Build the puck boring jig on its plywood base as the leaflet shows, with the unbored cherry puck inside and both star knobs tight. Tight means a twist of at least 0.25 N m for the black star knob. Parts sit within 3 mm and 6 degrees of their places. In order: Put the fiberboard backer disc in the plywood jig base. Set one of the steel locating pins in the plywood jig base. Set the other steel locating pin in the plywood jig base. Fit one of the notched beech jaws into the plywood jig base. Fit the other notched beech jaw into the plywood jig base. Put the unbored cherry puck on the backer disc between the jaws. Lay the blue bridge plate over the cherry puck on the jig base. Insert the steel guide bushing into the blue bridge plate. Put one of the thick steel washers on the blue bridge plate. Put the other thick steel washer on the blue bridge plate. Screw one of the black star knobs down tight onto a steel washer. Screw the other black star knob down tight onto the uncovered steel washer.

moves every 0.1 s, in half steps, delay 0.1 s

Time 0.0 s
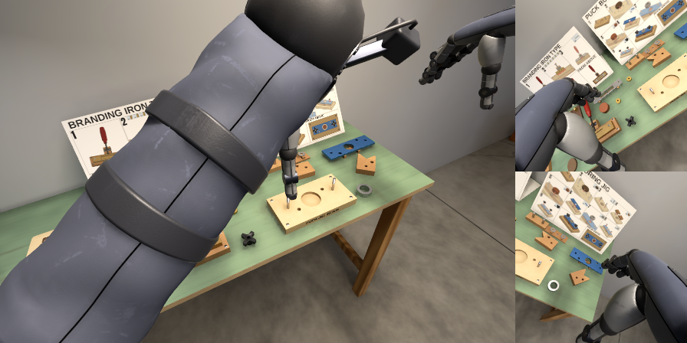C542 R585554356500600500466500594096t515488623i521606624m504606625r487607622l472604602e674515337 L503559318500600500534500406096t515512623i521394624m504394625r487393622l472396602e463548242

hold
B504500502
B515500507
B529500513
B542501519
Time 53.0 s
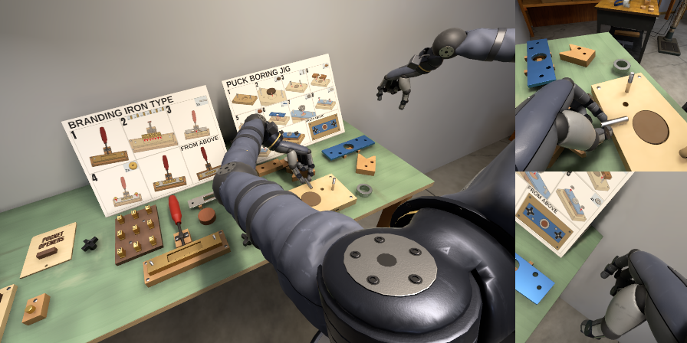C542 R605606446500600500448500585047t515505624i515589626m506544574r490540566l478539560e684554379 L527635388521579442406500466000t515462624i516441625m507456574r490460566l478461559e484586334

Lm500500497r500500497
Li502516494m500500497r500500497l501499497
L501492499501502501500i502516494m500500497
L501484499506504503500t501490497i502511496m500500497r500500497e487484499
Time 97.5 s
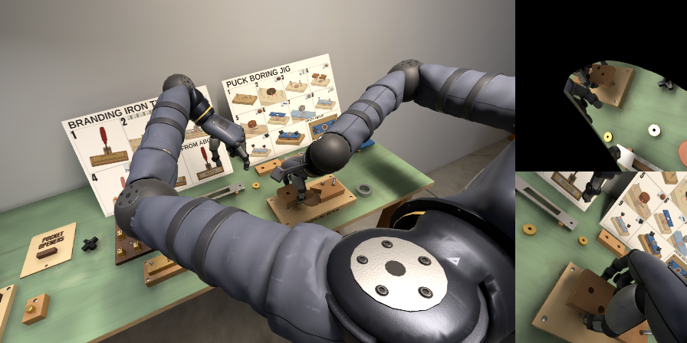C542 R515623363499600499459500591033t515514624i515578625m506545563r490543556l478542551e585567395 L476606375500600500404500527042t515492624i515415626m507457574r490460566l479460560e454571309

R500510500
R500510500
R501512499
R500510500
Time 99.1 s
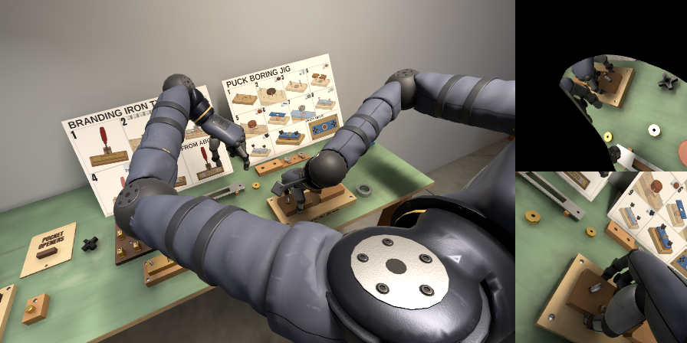C542 R515633364499600500459500591033t515514624i515578625m506545563r490543556l478542551e585572394 L476606375500600500404500527042t515492624i515415626m507457574r490460566l479460560e454570309

hold
R500500500
hold
hold
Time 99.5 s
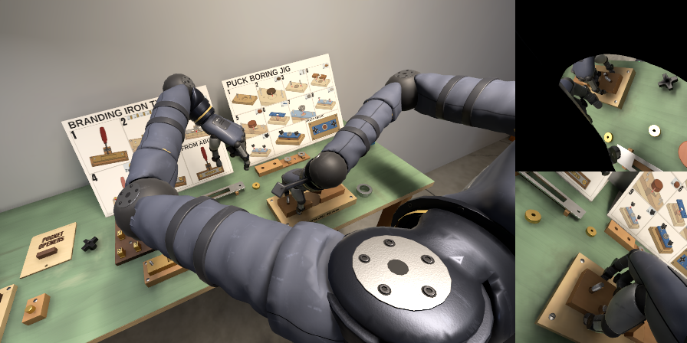C542 R515633363499600500459500591033t515514624i515579625m506545563r490543556l478542551e585572394 L476605375500600500404500527042t515492624i515415626m507457574r490460566l479460560e454570309

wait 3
R500500500t501515498i502484498
R500498500t500501500i500500501
Rt500498500i500501500
Rt500497500i500502500
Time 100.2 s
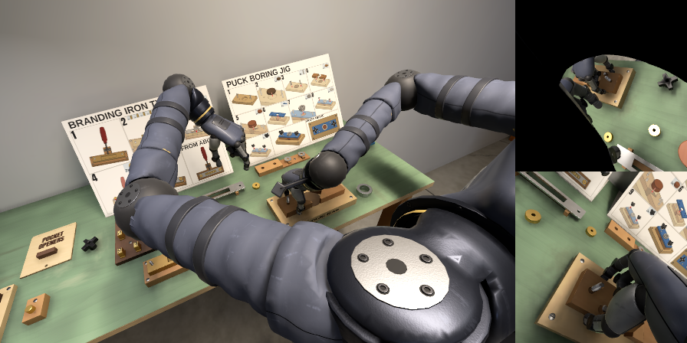C542 R515633363499600500459500591034t515513624i515579626m506545563r490543556l478542551e585572394 L476606375500600500404500527042t515492624i515415626m507457574r490460566l479460560e454570309

Rt500497500i500503500
Rt500493500i500507500m500499503r500499502l500499501
Rt500494500m500499507r501497503l501498505
Rt500496500m500498507r500498506l500499503
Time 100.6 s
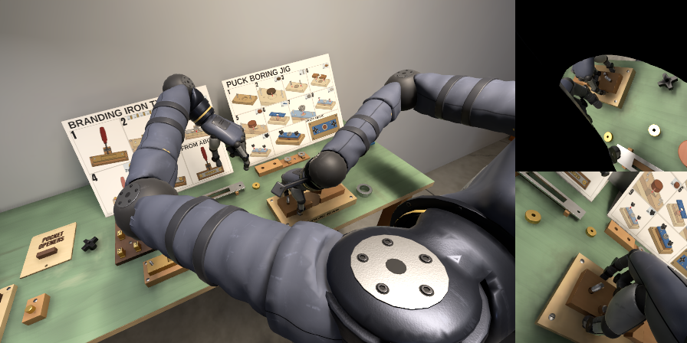C542 R515633363499600500459500591040t515509624i515584626m506545563r490542556l478542551e585572394 L476606375500600500404500527042t515492624i515415626m507457574r490460566l479460560e454570309

R501498501t500498500i500502500m500499507r500499504l501498505 L499500499
R501486501m500500505l501499504 L490508493
R504472504r500500502 L478518485
R519462523m500501502r500500502l500500502 L462530476
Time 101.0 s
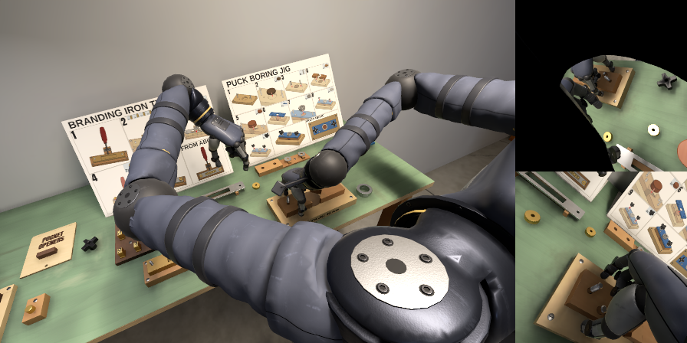C542 R515632364499600499459500591046t515504624i515588626m506543572r490540562l479539557e585571395 L475606375500600500404500527042t515492624i515415626m507457574r490460566l479460560e454571309

R537458542r500500502l500500502 L448542468
R550462560r500500502 L436554460
R562472571500498497500r500500502e590470535 L433560457
R567476578r500500502e602470532 L438562461
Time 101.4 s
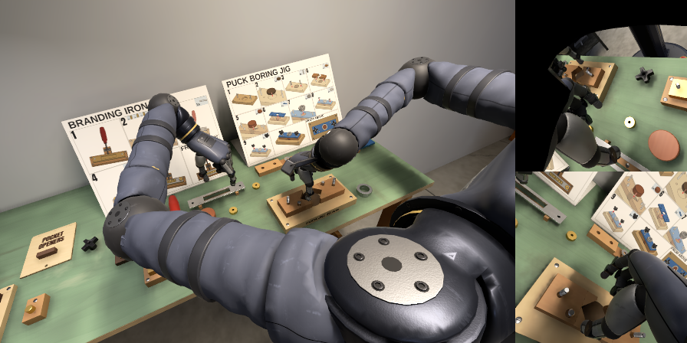C542 R522624372499600500459500591047t515504624i515588626m506544574r490540564l478539559e595566400 L464615368500600500404500527042t515492624i515415626m507457574r490460566l479460560e452574302

R567482578e606474524 L451560468
R567484578e604480514 L470550480
R567486578e605484507 L486538492
R567486578500498500500e606482500 L497522497
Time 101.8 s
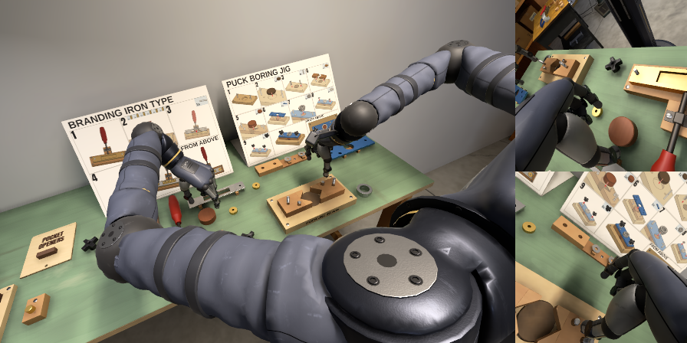C542 R536619389500600500458500591047t515504624i515588626m506544574r490540566l478539560e618561405 L453628361500600500404500527042t515492624i515415626m507457574r490460566l479460560e450578297

R569486578e603486492
R568486580e599486488
R567486578
R567486578
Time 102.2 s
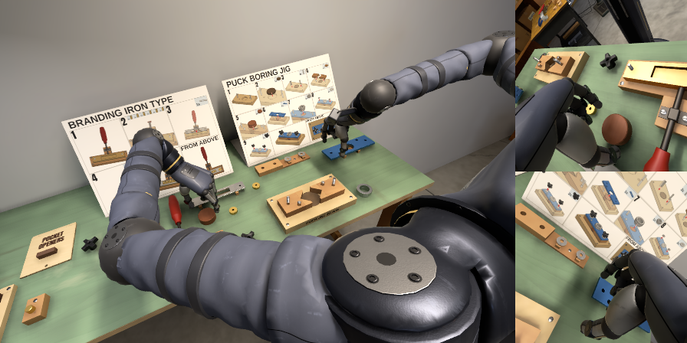C542 R551617406500600500457500590047t515504624i515588626m506544574r490540566l478539560e640558404 L453630361500600500404500527042t515492624i515415626m507457574r490460566l479460560e451579297

R565486577
R561486573500498500500
R553488563
R541492547e536490482
